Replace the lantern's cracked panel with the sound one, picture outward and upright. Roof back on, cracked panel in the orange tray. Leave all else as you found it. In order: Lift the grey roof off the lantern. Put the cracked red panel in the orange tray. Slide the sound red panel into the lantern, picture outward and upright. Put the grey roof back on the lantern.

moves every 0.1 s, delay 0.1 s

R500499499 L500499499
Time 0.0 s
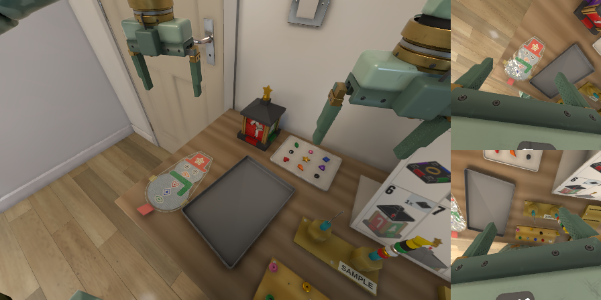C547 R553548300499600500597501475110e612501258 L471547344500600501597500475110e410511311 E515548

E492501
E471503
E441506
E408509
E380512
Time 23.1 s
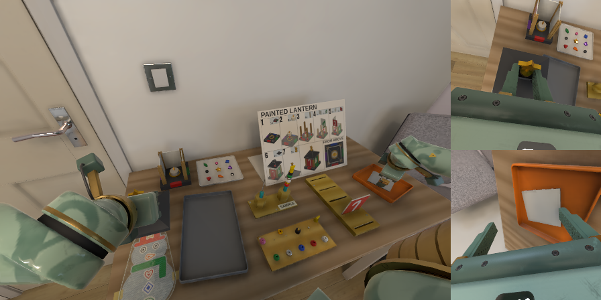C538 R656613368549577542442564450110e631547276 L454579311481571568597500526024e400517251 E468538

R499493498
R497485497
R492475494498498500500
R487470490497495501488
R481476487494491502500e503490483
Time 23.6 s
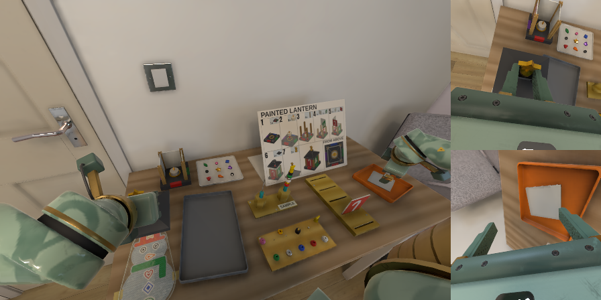C538 R652603366547578542444563446110e632544272 L454579311481571568597500526024e400517251 E468538

R477486485491487503479e502493486
R475493484490484503500e501492489
R475497484489484503491e501492489
R475497484489484503500
R476497483490484504491
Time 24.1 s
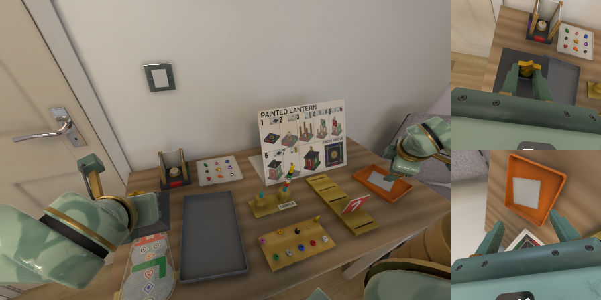C538 R639599358532587538459549423080e632540266 L454580311481571568597500526024e400517251 E468538

R476497484490484504500
R476497484490485503491
R475498484489485503500e500493497
R475497483489484504491e500495498
R476496483490484504500
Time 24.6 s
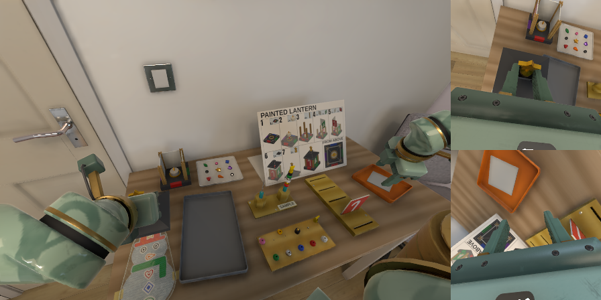C538 R626598349517595528483531406053e632535263 L454580311481571568597500526024e399517251 E468538

R476497483490484503491
R476497483490484503500
R476496483489485503491
R477496483489485503500e499494504
R477496483490484503491e499496505
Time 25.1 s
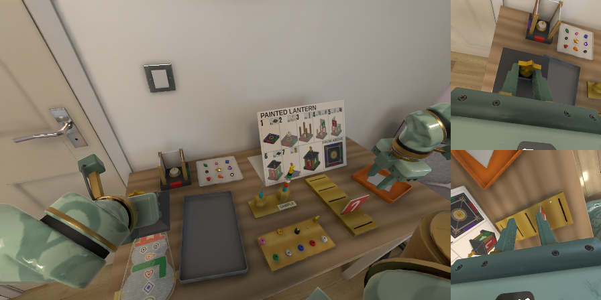C538 R613596340506599513510512401035e632530265 L454580311481571568597500526024e400517252 E468538

R477498484490485504500e499495506
R480500485491487503500e499495507
R487505490494491502500
R494509494497496501500
R498507498
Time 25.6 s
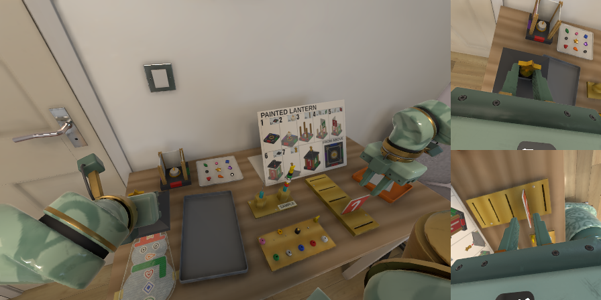C538 R604598333500600500530500404026e631529267 L454580311481571568597500526024e400517251 E468538

hold
R500500500500500500500
hold
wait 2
R500505499
R499511499
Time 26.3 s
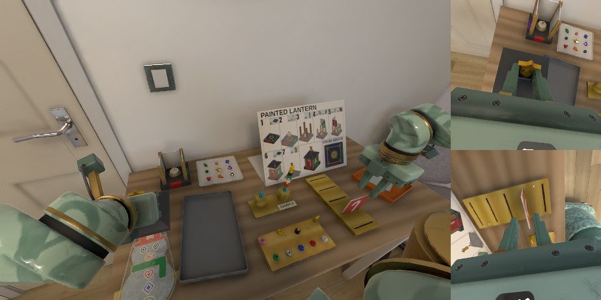C538 R604599333500600500530500405026e631529268 L454580311481571568597500526024e400517251 E468538

R499519499
R499524499
R500521499501500500500e501508503
R500514500
R500506500
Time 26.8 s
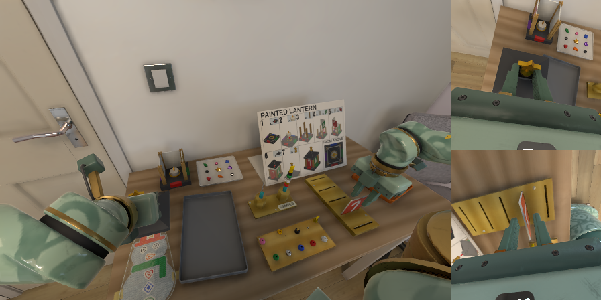C538 R604610333500600501530501405026e631532270 L454580311481571568597500526024e399517252 E468538

hold
hold
R500499499500500500474
hold
hold
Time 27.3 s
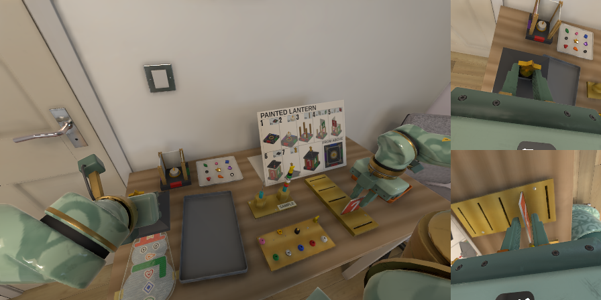C538 R604610333500600501530501405001e631532270 L454580311481571568597500526024e399517252 E468538

hold
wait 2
R500493500
R500485499
R496473498
R490465498e499494496
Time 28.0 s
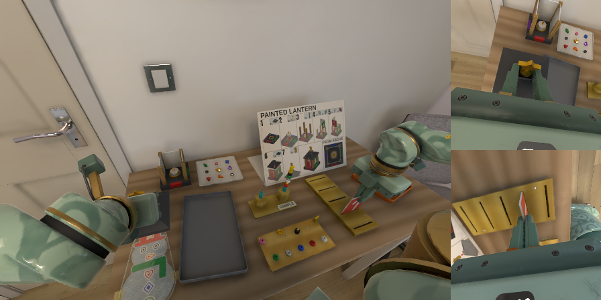C538 R603606333500600501530501405001e631530268 L454580311481571568597500526024e399517252 E468538

R476466496e499496501
R463470493e499498508
R455473492e499501515
R451474492
R450475493
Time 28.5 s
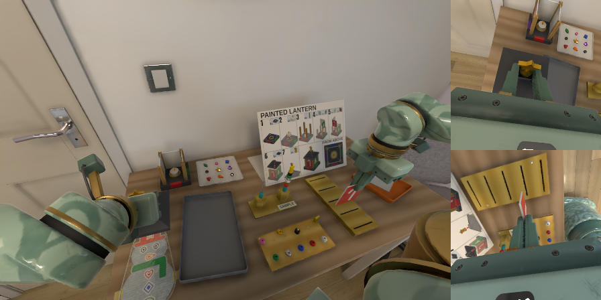C538 R587589330501600501530501405001e630529274 L454580311481571568596500526024e399517252 E468538

R450476494
R449476495500501501500
R448476497
R448478499
R447480500499500501500
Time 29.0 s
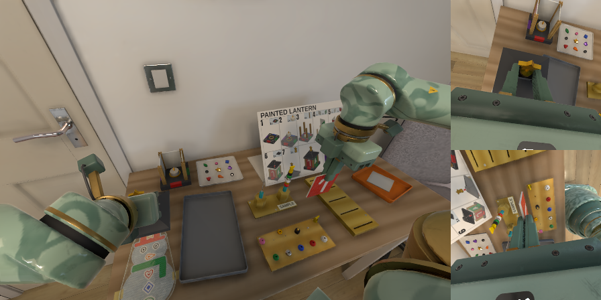C538 R560576328500600501529501404001e622534300 L454580311481570568596500526024e400517252 E468538

R446482502
R445484505e447516559
R445486508e444506550
R445488509e445494540
R446492511e448490531
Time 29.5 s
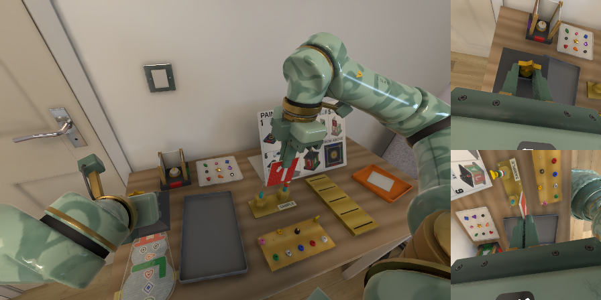C538 R531567330500600500529500404001e595540329 L454580311481571568596500526024e400517251 E468538

R447495514e450487524
R448498517500501501500e451491519
R448501519e452494515
R448504521e453496511
R449506522e452499508
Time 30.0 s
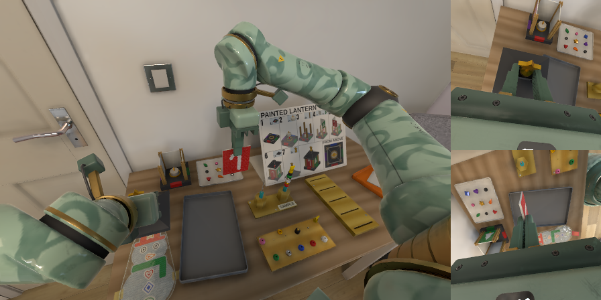C538 R502566339500600499528499404001e568535339 L454580311481571568596500526024e400517251 E468538

R450508523e453501505
R451510524e453502502
R452511525501500501500e453502499
R453512525e450502496
R453512526
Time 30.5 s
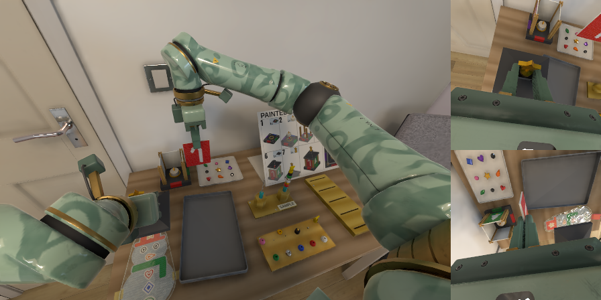C538 R476571351500600499528499404001e542535339 L454580311481571568596500526024e400517251 E468538

R453512526501500501500
R458512524
R465512520
R479512512
R491512506501500501500
